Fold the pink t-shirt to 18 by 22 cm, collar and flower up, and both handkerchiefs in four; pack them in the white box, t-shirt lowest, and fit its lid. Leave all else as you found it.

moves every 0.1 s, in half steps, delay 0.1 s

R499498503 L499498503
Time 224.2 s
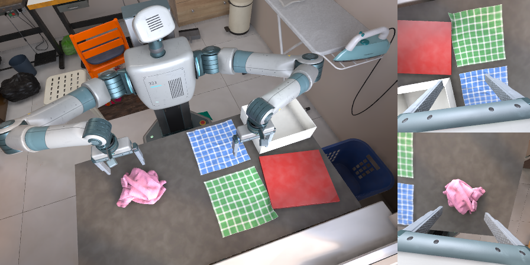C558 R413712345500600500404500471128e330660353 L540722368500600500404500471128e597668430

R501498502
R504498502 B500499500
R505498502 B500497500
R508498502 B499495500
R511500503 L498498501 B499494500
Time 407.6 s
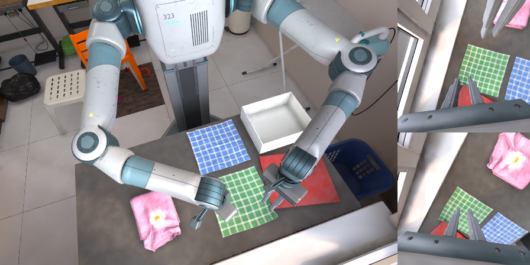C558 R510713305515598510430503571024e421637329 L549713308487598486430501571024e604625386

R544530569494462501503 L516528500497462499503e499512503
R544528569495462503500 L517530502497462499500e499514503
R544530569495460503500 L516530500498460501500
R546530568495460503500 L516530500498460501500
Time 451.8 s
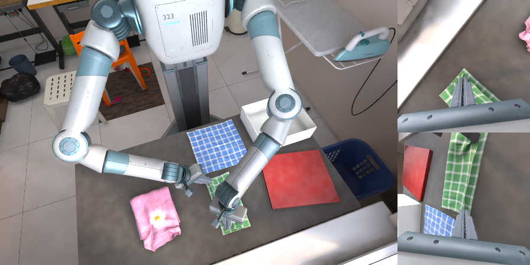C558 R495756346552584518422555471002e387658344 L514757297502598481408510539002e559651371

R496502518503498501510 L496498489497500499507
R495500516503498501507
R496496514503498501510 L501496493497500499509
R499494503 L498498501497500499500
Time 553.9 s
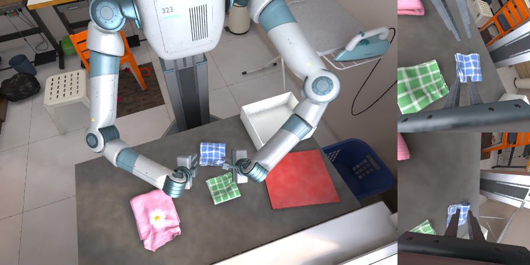C558 R480736366518569570501428570022e396682364 L513743365464579550499446584020e587642381

R496468489e494470469 L512434481e515462494
R498476492 L509454488e509474495
R499488498 L505476497
hold
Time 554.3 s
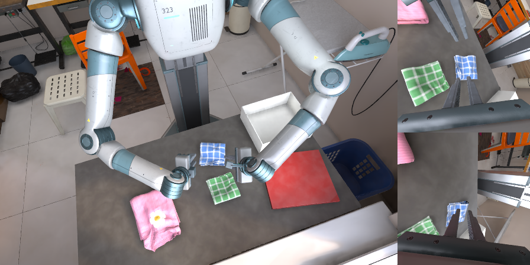C558 R479731363518569570501429570022e394678359 L516732361464579550499446584020e590634380

hold
hold
R476498486490494499503 L473498492492496498503
R451498470482490496506 L449498483484492495507
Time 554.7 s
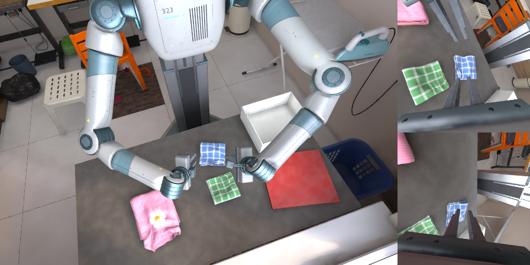C558 R479731363518569570501429570022e394678359 L516732361464579550499446584020e590634380

R432498458475488496500 L429496476480490493500e471480477
R427498456475488496503 L426496475477488492503e466476473
R429498455473486497500 L423494474477488492500e460474470
R429498455473486497503 L426496475477488492503
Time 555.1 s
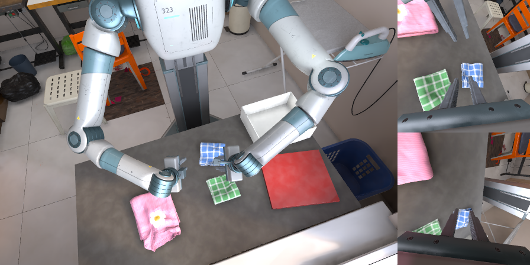C558 R466730355514579559493441581031e383672359 L502731356465587536490459591030e585630375

R431498456473486497500 L428494474477490492500
R431498456473486497503 L428496474477488492504
R431496456473486497500 L428494474477488492500e440474467
R431498456473486497503 L426496475477488492503e436470468
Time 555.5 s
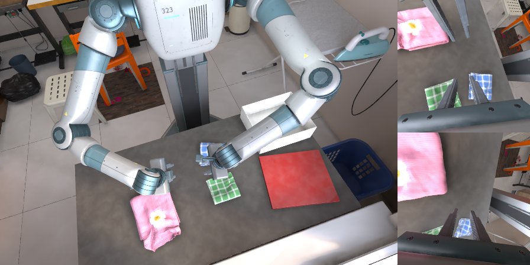C558 R455731347512587548485454588037e376668359 L491731351468592523483471594037e578626371

R434500457472488495500 L428496474477490492500e429472469
R435502459474488494504 L429500476478490494504e426476471
R442504462476490495500 L431504475480490493500e424488476
R449508467478490494504 L433508476484490493504e425498481
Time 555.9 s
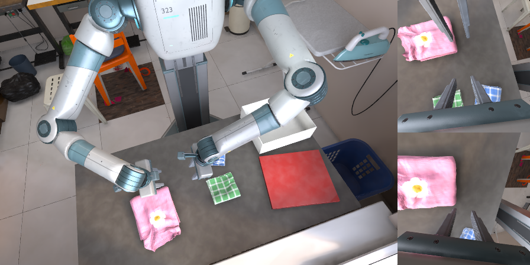C558 R442731338512594532476471593044e362661363 L476731346472596506475486596044e563620364

R455512470480492493500 L435512475487492494500e422506484
R459516473481492490504 L438514475487492494504
R458516471479492491500 L438516475487494494500
R459516473480494493504 L436516476487494494504e426526496
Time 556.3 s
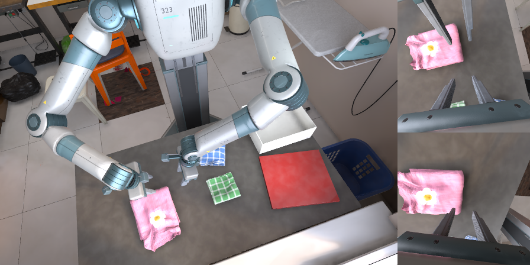C558 R434734333515597521470484594052e354658367 L464734341476597498470495595052e549621362

R459516473480494493500 L436516476487492494500e432540502
R459516473482494492504 L438514475487492494504e439550507
R459516473481492490500 L438516475487492494500e437556510
R462516473481492490503 L436516476487492494504e435562516
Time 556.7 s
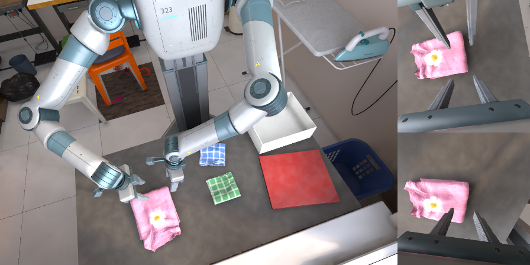C558 R426737327520598510465497594060e347655372 L452737336480598490465503594060e537629362

R459516473479492491500 L435516475487492494500e430560519
R462514473480494493500 L441514476488494495500e436556520
R474508483 L459508484491496496500e454542517
R489502493494498497500
